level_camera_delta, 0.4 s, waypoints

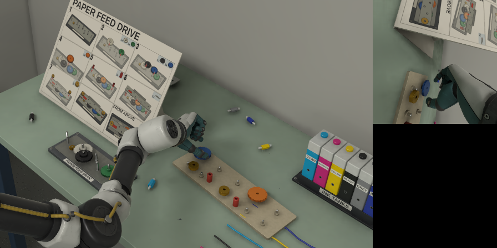R 84 993 1134, 69 71 15, -18 -3 98, 30, tips 15 16 125, 15 78 126, 7 44 74, -10 40 66, -22 39 59. Base. Camera 1042, 3 63 78, 100 -5 0

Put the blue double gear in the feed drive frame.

R499520501500500500501t501500500i500500500m500500500r500500500l501500499 B500500500
